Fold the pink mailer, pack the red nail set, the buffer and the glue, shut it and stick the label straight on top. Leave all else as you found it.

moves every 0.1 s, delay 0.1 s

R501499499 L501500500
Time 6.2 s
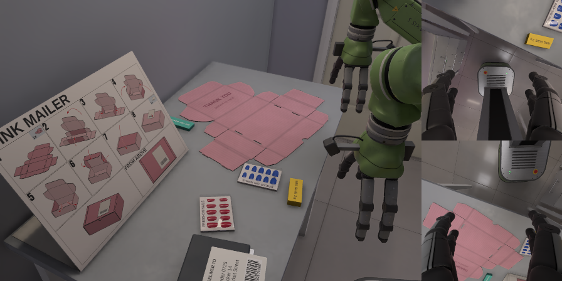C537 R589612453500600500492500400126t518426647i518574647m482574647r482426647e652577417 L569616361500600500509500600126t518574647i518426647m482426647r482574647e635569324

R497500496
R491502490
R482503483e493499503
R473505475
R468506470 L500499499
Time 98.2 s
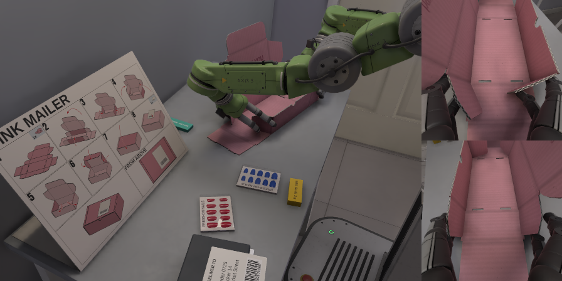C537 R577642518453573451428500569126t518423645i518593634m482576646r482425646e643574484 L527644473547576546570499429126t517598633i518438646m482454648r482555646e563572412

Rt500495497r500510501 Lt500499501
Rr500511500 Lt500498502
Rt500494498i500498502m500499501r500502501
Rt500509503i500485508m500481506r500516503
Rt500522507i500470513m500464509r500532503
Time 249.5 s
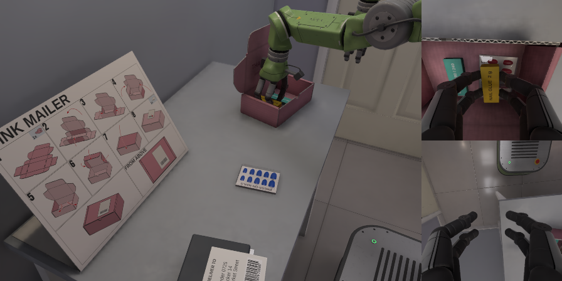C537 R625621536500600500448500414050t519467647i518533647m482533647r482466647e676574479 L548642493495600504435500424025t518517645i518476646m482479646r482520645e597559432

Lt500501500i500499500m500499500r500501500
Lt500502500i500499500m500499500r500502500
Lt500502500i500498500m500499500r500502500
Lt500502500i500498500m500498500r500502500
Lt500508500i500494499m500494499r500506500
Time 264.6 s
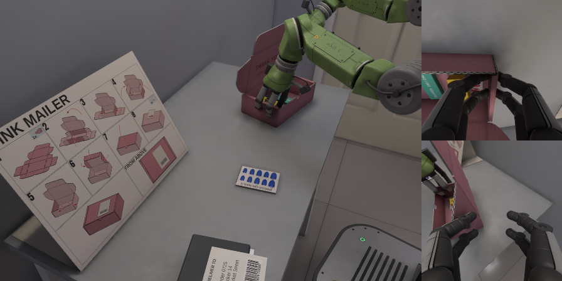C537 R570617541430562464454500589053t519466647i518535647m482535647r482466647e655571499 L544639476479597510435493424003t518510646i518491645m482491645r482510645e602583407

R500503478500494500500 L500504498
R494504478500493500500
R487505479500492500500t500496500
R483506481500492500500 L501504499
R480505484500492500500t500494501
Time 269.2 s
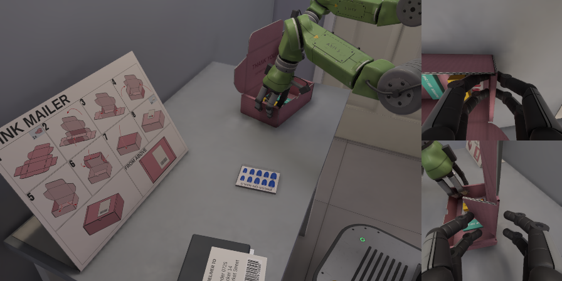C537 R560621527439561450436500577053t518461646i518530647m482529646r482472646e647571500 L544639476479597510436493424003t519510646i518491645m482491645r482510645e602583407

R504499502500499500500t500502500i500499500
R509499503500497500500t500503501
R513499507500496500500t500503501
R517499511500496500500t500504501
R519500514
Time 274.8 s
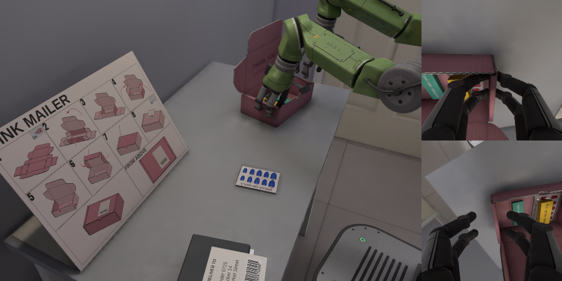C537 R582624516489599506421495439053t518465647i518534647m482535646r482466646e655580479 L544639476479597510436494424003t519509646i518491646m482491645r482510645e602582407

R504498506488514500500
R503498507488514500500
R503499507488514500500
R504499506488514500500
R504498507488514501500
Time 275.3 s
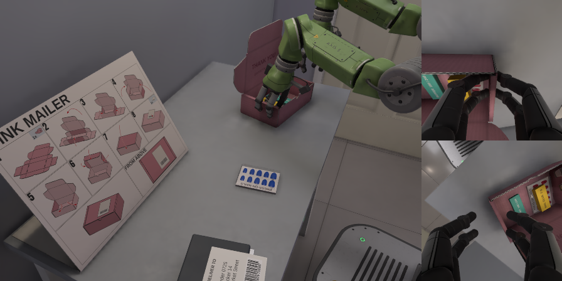C537 R583624519488598486408484465053t518465647i518534647m482535646r482466646e653575485 L544639476479597510436494424003t519509646i518491646m482491645r482510645e602582407

R504499507488514501500
R503499507488514500500
R503499506488514500500
R504498507488515500500
R504499507488515500500
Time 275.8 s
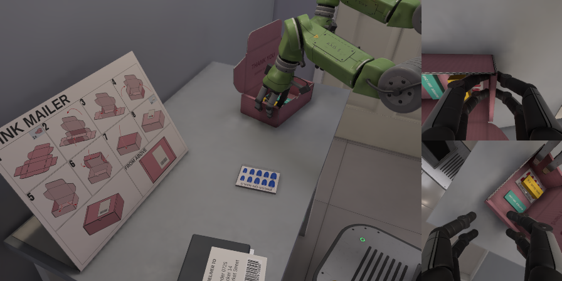C537 R585623522480593468403478495053t518465647i518534647m482535646r482466646e653572490 L544639476479597510436494424003t519509646i518491646m482491645r482510645e602582407

R504499506488514500500
R502499507488514501500
R500498507488514501500
R498498508488514501500
R495497509489514501500
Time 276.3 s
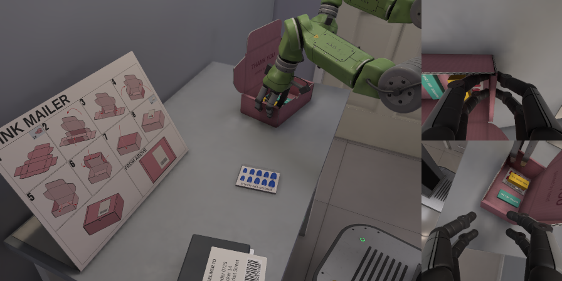C537 R585622526469583455406479527053t518465647i518534647m482535646r482466646e653570495 L544639476479597510436494424003t519509646i518491646m482491645r482510645e602582407

R492497510489515501500
R492497509489515501500
R492497509489515502500
R492497509489515502500
R492497509489514502500
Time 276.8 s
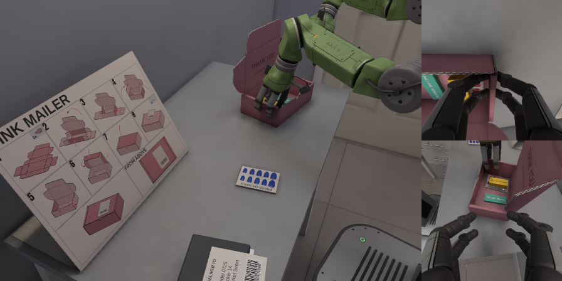C537 R581620532453572449418486555053t518465647i518534647m482535646r482466646e653569500 L544639476479597510436494424003t519509646i518491646m482491645r482510645e602582407

R492497509489514502500
R492497509489515501500
R491496508489515501500
R489497503491512502500
R487498496494509503500
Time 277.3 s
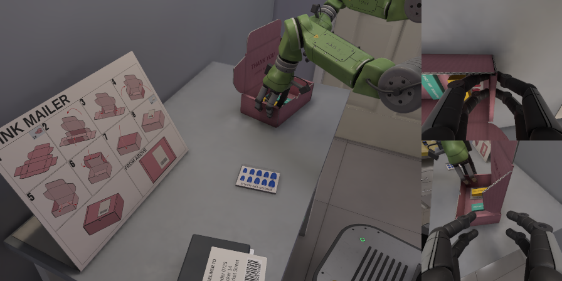C537 R576618537437559449436498577053t518465647i518534647m482535646r482466646e654569503 L544639476479597510436493424003t519509646i518491646m482491645r482510645e602582407

R485498490497506502500
R484499486499504502500 Li500531482m500532481r500465477
R484500484499501502500
R483500484499497502500
R482500486498495502500
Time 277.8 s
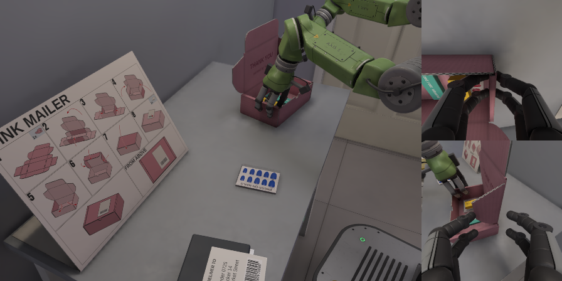C537 R567618531432554451442500581054t518464647i518534647m482535646r482466646e653571499 L544639476479597510436494424003t519509646i518490646m482491645r482510645e602582407

R481500488498494502500
R484501491499494502500
R488500494499496502500t500502499
R493499496
Rt500502500
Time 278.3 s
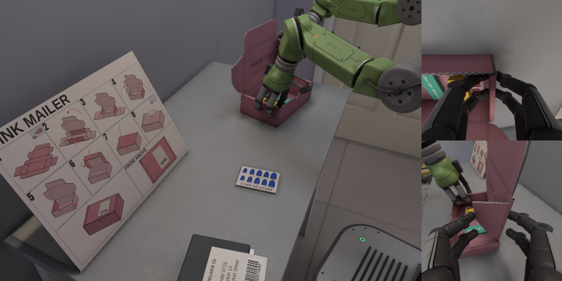C537 R559618526435550443434500575054t518465646i518534647m482535646r482466646e647570503 L544639476479597510436494424003t519509646i518490646m482491645r482510645e602582407

R500500499500500501500
hold
R500499500500500500500
R500499499i500498500m500499500r500501500
R499500498500499500500i500495500m500495500r500505500
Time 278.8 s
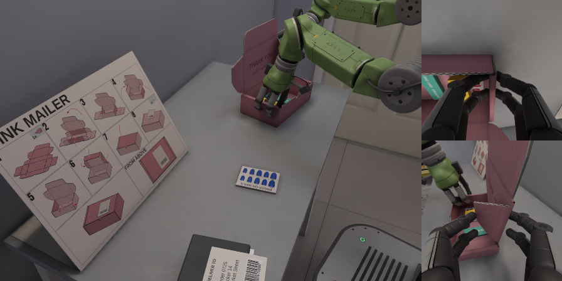C537 R558618526435550443434500575053t518465647i518534647m482535646r482466646e647570503 L544639476479597510436494424003t519509646i518490646m482491645r482510645e602582407

R498500497
R497500496500498500500t501500500i500495500m500495500r500505500
R496500494499497501500t500501500i500499500m500499500r500501500
R495499494499497501500t500507499i500492498m500493499r500507499
R496499496500498500500t500508498i500490497m500491498r500509498
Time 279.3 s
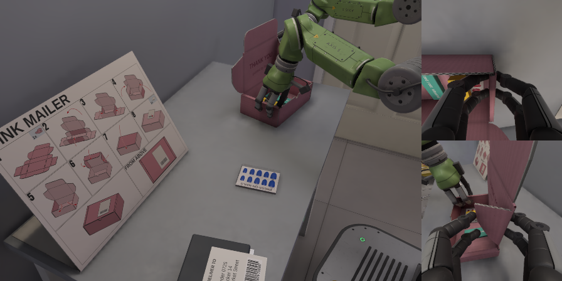C537 R557618524437549440431500573047t519466647i518529647m482530646r482470646e645570504 L544639476479597510436494424003t519509646i518490646m482491645r482510645e602582407

R498499498500499500500t500510498i500488497m500489497r500512497
Rt500509498i500488497m500489497r500512497
R501500499t500510498i500488498m500490498r500511498
Rt500511498i500487497m500489498
Rt500512497i500487497m500488497r500510497
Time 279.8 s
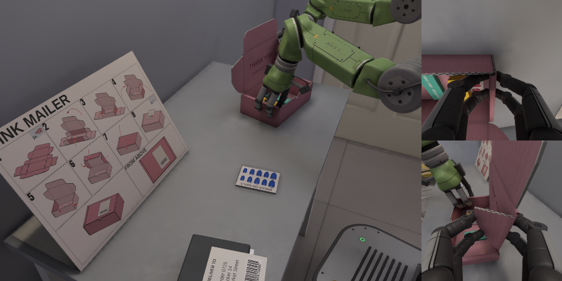C537 R556618523437549439431500572037t519470646i518523645m482523645r482478645e644570504 L544639476479597510436494424003t519509646i518490646m482491645r482510645e602582407

R501500500500499500500t500514501i500494502m500494502r500506502
Rt499508504
Rt499508503i500493501m500494501
Rm500493499r500504500
Rt499508500i500493500m500493500r500504500
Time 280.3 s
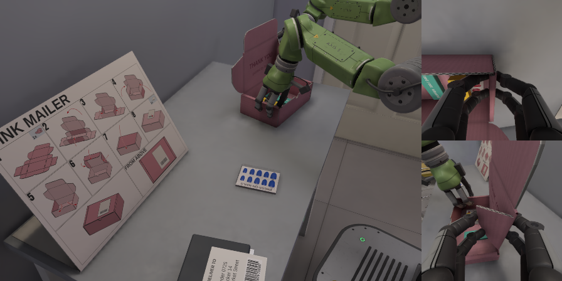C537 R556618523437549439430500572036t519471651i518523648m482522648r482479648e644570504 L544639476479597510436494424003t519509646i518490646m482491645r482510645e602582407

Rt499508500i500494500m500494500
Rt499508500i500494500
hold
hold
hold
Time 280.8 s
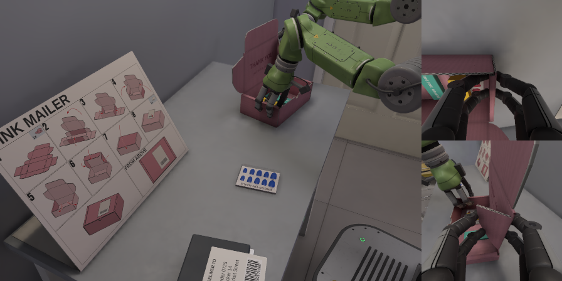C537 R556618523437548439430500572034t519472653i518522649m482522649r482480649e644570504 L544639476479597510436494424003t519509646i518490646m482491645r482510645e602582407

Rt500488499i500489498m500490499r500512498
Rt500488498r500512497
R500500499t500490497
Rt500494498i500495499m500494499r500514495
Rt500501500m500496499
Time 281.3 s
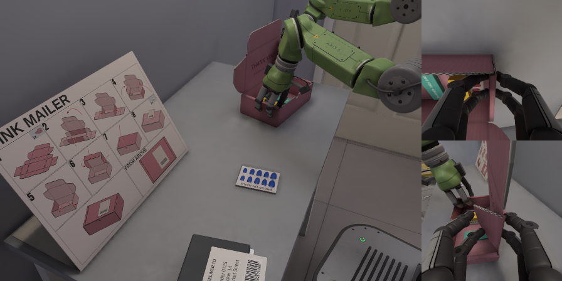C537 R556618523437549439430500572041t519460650i518516648m482518649r482479650e644570504 L544639476479597510436494424003t519509646i518490646m482491645r482510645e602582407

Ri500497500
Rt500504502r500513496
hold
hold
hold
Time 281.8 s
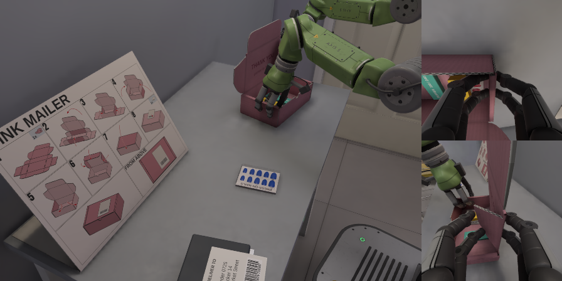C537 R556618523437548439430500572038t519463652i518517649m482518649r482479650e644570504 L544639476479597510436494424003t519509646i518490646m482491645r482510645e602582407

hold
Ri500493497m500489496r500514496
hold
Rr500515495
Ri500496499m500493498
Ri500497499
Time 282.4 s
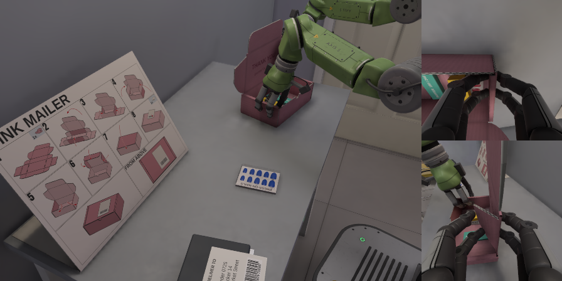C537 R556618523437548439430500572034t519463652i518513647m482514647r482484649e644570504 L544639476479597510436494424003t519509646i518490646m482491646r482510645e602582407

Ri500496498m500494498r501509497
Ri500495498m500493498r501505499
hold
hold
hold
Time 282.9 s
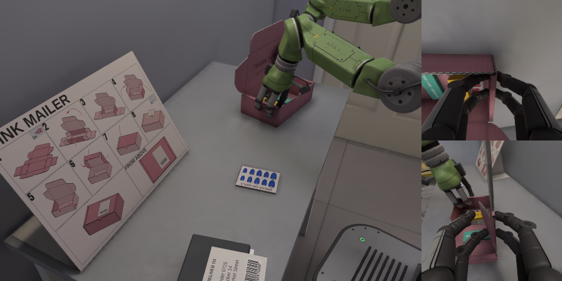C537 R556618523438549439430500571031t519463652i518510646m482512647r482487648e644570504 L544639476479597510435494424003t519509646i518490646m482491646r482510645e602582407

hold
hold
Rt500527494i500500501m500496499r500511495
Rt500528494m500494499r500512495
Rt500526494i500500502m500492499
Rt500519494i500499501m500490498
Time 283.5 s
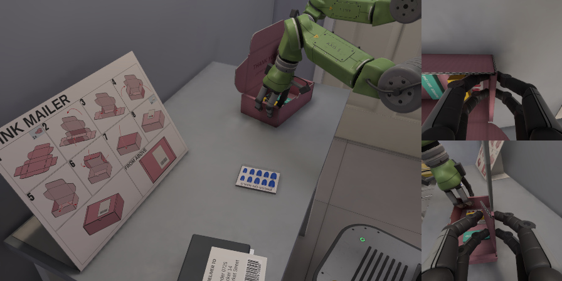C537 R556618523438549439430500571008t519486648i518510647m482512647r482492646e644570504 L544639476479597510435494424003t519509646i518490646m482491646r482510645e602582407

Rt499521491m500488496r500507496
Rt499522488i500496497m500487494r500508496
Rt499524486i500495497m500486495r500508496
hold
hold
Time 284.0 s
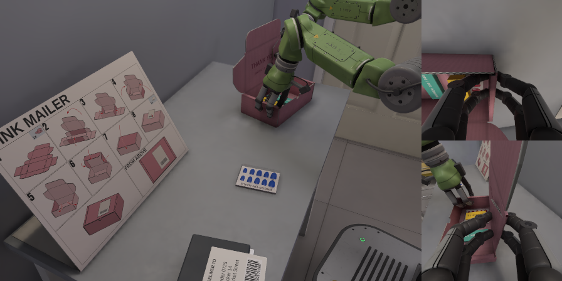C537 R556618523438549439430499571003t518497645i518516649m482514649r482497644e644570504 L544639476479597510435494424003t519509646i518490646m482490646r482509645e602582407

Rt501497500m500492496
Rt501494501m500490496r500506497
Rt500497500i500495499m500493498r500504498
R501500499t499504499i500502500m500499500r500501499
R502500501i500504501m500501501r500500499
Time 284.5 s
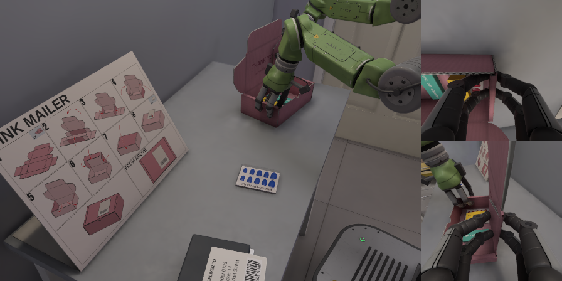C537 R556618523438549439430500571006t519492646i518514648m482514648r482496644e644570504 L544639476479597510435494424003t519509646i518490646m482490646r482509645e602582407

R503499502t500504499i500505501m500502501r500499500
R503499502501501499500t500501499i500504500m500502500r500498500
R503500502t500499499i500504500m500502499r500497501
R503500502t500491500i500505499m500504498r500491501
R503500502500500499500t500483500i500508498m500508497r500485502
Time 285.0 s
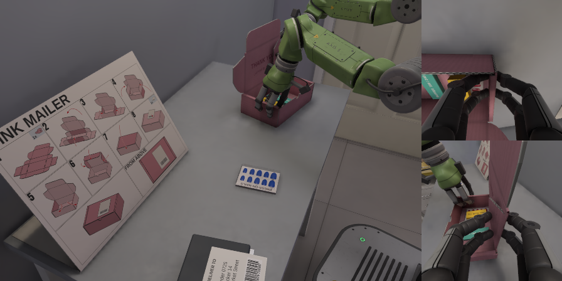C537 R557618524437550440430500572012t518493645i518521649m482519649r482494644e645570504 L544639476479597510435494424003t519509646i518490646m482490646r482509645e602582407

R503500502t500476500i500512498m500513497r500480502
R503500502t500477500i500509499m500509499r500483502
R502500502501501499500t500482499i500504500m500504500
R502499502i500499499
R504499502502500499500t501496500i500498500
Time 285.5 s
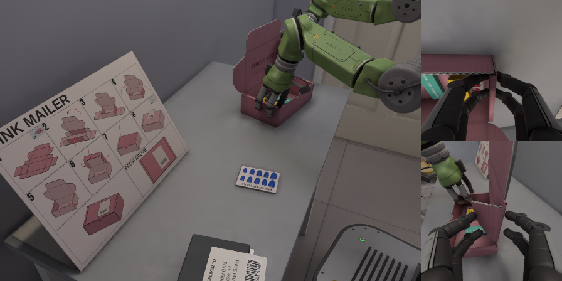C537 R559619526438551441431500572053t518462645i518531647m482530647r482473647e645569505 L544639476479597510436494424003t519509646i518490646m482490646r482509645e602582407

R508500503504500496500t501501501
R511501505506500494500t501504501i500499500r500499500
R514502508506500494500t500509501
R517503511504500496500t499509501
R518503514502500498500
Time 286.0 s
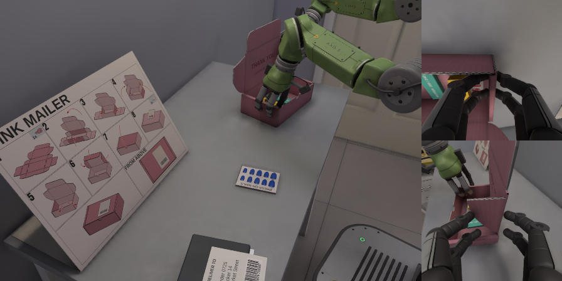C537 R565619530442560445431500572047t519466646i518529647m482529647r482471647e648569504 L544639476479597510436494424003t519509646i518490646m482490646r482509645e602582407

R518503513502499499500t500505500
R517502508504496500500t500502500
R516501502507492500500
R514500495510488499500
R513500491512486499500
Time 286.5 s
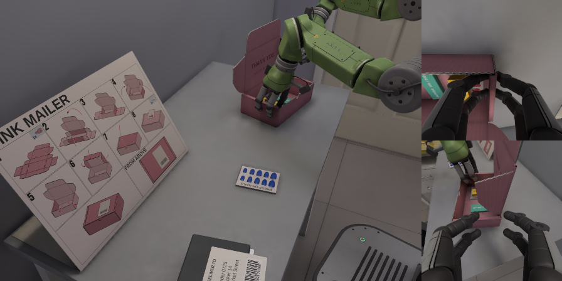C537 R574621534447565446425495566042t518471647i518529647m482529647r482471647e650568504 L544639476479597510436494424003t519509646i518490646m482491646r482509645e602582407

R513500489512486499500
R513500489512486500500
R513501490512485500500e503504489
R513501490512485499500e503504489
R513500489512485499500e504503488
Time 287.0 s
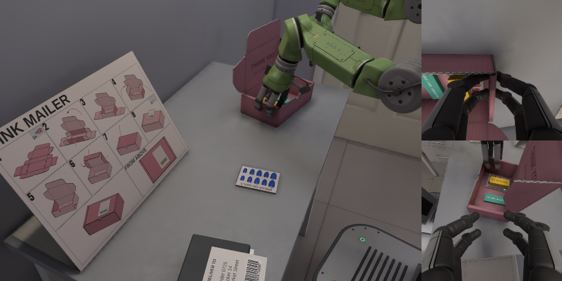C537 R582622529462578451411483541042t518471647i518529647m482529647r482471647e652569497 L544639476479597510436494424003t519509646i518490646m482491646r482509645e602582407

R511501489512485499500e504504487 Le500500500
R506501490512486500500
R501500492512486500500
R499500493512485499500
R497501492512485499500
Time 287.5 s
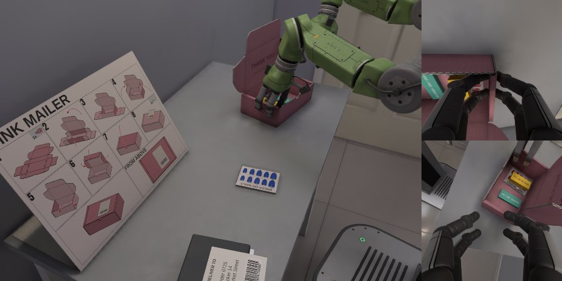C537 R586623524475589462403478511042t518471647i518529647m482529647r482471647e653571491 L544639476479597510436494424003t519509646i518490646m482490646r482509645e602582407

R496501492512486500500
R497500492512486500500
R497500492512486499500
R497500492512486499500
R497501492512486500500
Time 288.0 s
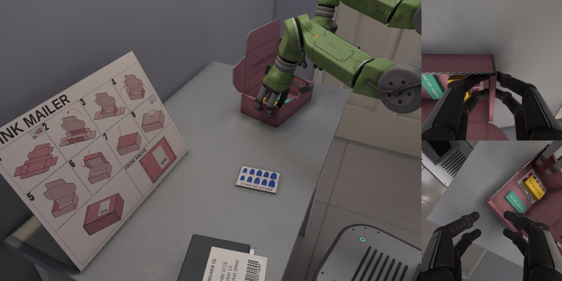C537 R584623521485596478404480479042t518471647i518529647m482529647r482471647e653574486 L544639476479597510436494424003t519509646i518490646m482490646r482509645e602582407

R497501492512485500500
R497500493512485500500
R497501492512486500500
R497501492512486500500
R497501492512486500500
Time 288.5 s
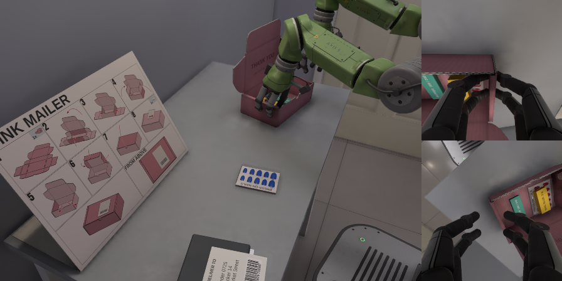C537 R582624517489599497414489450042t518471647i518529647m482529647r482471647e654578481 L544639476479597510436494424003t519509646i518490646m482490646r482509645e602582407

R497501492512486500500
R498502493512486499500
R498502493512486500500
R498505494510488500500
R497512497506493500500
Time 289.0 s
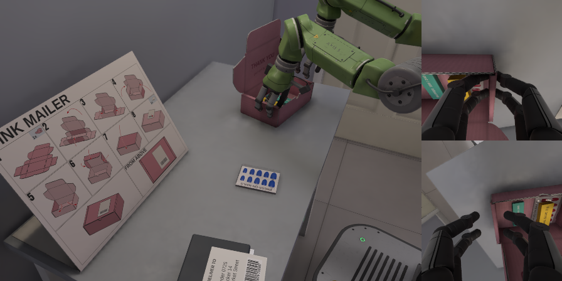C537 R581625514488598516430503428042t518471647i518529647m482529647r482471647e658583476 L544639476479597510436494424003t519509646i518490646m482490646r482509645e602582407

R496518500503497500500
R496522502
R496522503
R497517502
R499511501
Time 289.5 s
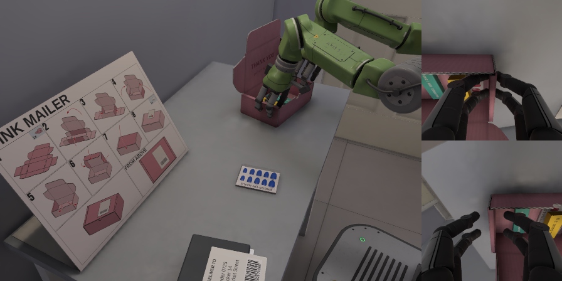C537 R579636515488597520434507425042t518471647i518529647m482529647r482471647e657586476 L544639476479597510436494424003t519509646i518490646m482490646r482509645e602582407

R500505500
hold
hold
Rt500502500i500498500m500498500r500502500 Lt500480489i500528484m500528484r500469480
Rt500505500i500495500m500495500r500505500 L501503499t500491497i500513495m500513495r500486494
Rt500505500m500495500r500505500 L502501499t500501500i500500501m500500501r500500501
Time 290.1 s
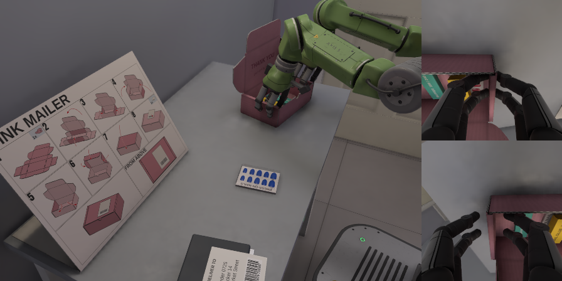C537 R578638515488597520434507425038t518473647i518527647m482528647r482473647e658587476 L544639476479597510436494424004t519509646i518490646m482490646r482510646e602582407

R500500500t500505500i500495500m500495500r500505500 L502500499t500501500i500499500m500499500r500501500
Rt500505500i500495500m500495500r500505500 L502499499500499500500t500501499i500499499m500499499r500501499
R501500500t500505500i500495500m500495500r500505500 L502498499t500501499i500498499m500498499r500501499
Rt500505500i500495500m500495500r500505500 L502495499t500504500i500495500m500496500r500503500
Rt500505500i500495500m500495500r500505500 L503491498t500511500i500488500m500488500r500511500
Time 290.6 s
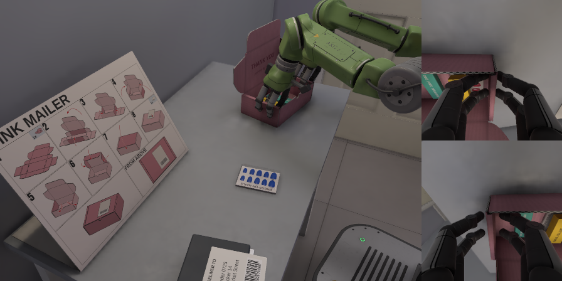C537 R578638516488597520434507425023t518481647i518520647m482520647r482480647e658587476 L544638476479597510436494423011t519513646i518486646m482487646r482513646e602582407

R501500500t500505500i500495500m500495500r500505500 L504482497t500516500i500484500m500484500r500516500
R501501500500499500500t500505500i500495500m500495500r500505500 L504476496500499500500t500518500i500482500m500482500r500519500
R500503500t500505500i500495500m500495500r500505500 L503476496500496498500m500486501
R500504499t500505500i500495500m500495500r500505500 L500480496501494495500
R501504499t500505500i500495500m500495500r500505500 L496489496503490492500
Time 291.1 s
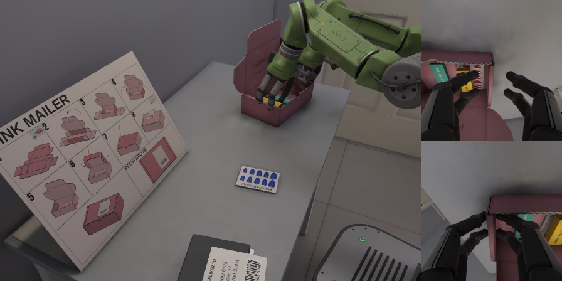C537 R578639516488597520434507425009t518489647i518513647m482513647r482487647e657587476 L546627474481598509440496420051t519534646i518467646m482466647r482533646e602578406

R501503499t500500499i500495500m500495500r500506500 L493496496503487491500m500499500
Rt500502499i500498499m500498499r500502499 L492498496503485490500
Rt500512495i500485493m500485493r500515493 L491498496504485489500
Rt500521490i500473485m500473485r500528484 L491499496504485489500
Rt500526485i500466478m500466478r500535477 L491498496504485490500
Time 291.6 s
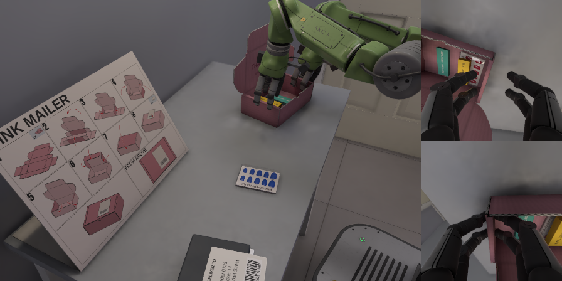C537 R578640516487597520434507425004t518490646i518510646m482510646r482490646e658587476 L541626472498599513465511407053t519534646i518466646m482465647r482534646e596574409

L492498496504486490500
R501501499 L493498495504486489500
Ri500467479r500533479e500499500 L492498495504485489500e488498502
L492499496504485490500
L492499496504485490500
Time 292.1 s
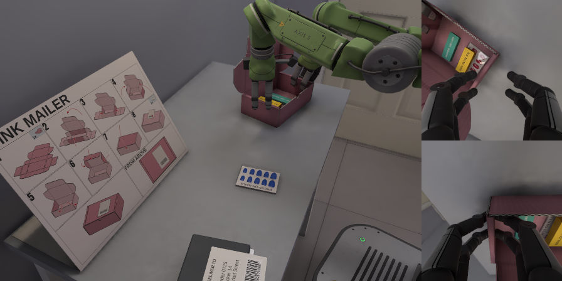C537 R578640516487597520434507425003t518491646i518510646m482510646r482491646e658587476 L537625470513597522495522403053t519534646i518466646m482465647r482534646e590571410

L492498496504485490500
L492498495504485489500
L492498495504485489500
L493499495504486490500
L493499496504486490500
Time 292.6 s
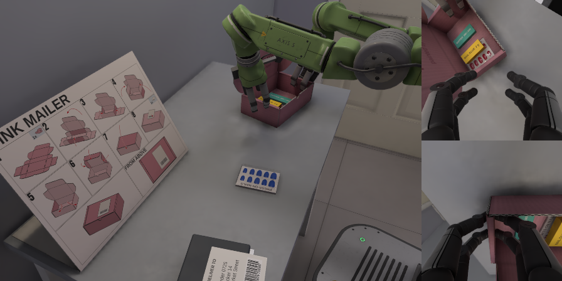C537 R578640516488597520434507425003t518491646i518510646m482510646r482491646e658587476 L533625468524591534527527408053t519534646i518466646m482465647r482534646e584569409

L492499496504485490500
L492499496504485490500
L493499495504485489500
L493498495504485489500
L493498496503486490500
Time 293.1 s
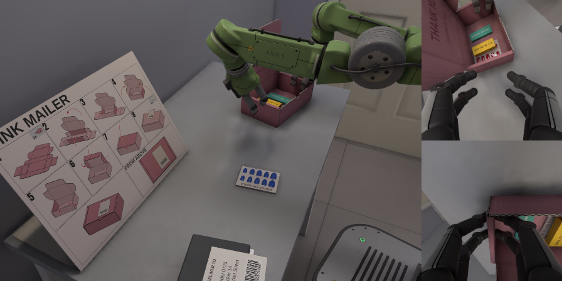C537 R578640516488597520434507425003t518491646i518510646m482510646r482491646e658587476 L528624467531582548557524422053t519534646i518466646m482465647r482534646e580567407

L493499496504486490500
L493499496504485490500
L493499495504485490500
L493499496504485490500
L493499496504485489500
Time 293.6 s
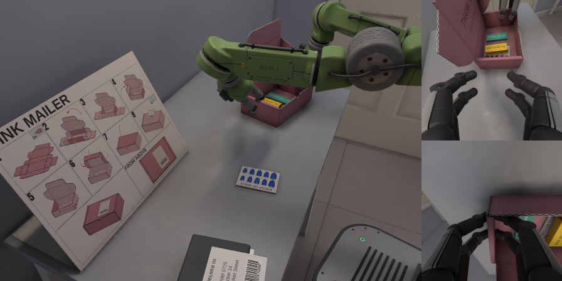C537 R578640516488597520434507425003t518491646i518510646m482510646r482491646e658587476 L524623465531572562580515442053t519534646i518466646m482465647r482534646e578567404

L493499495504485489500
L493499496504486490500
L492498499503487491500
L489497502503488492500
L483494510502492495500
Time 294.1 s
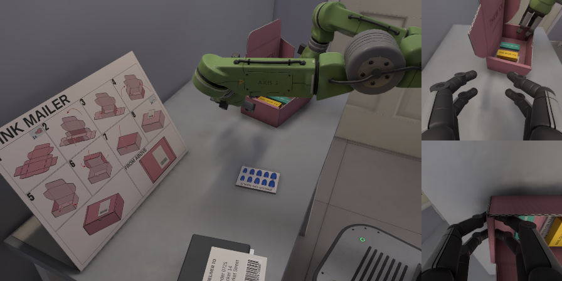C537 R578640516488597520434507425003t518491646i518510646m482510646r482491646e658587476 L518622465526562574594502465053t519534646i518466646m482465647r482534646e576567401

L476493518501496498500
L472491523
L471491524
L474491524
L480491525
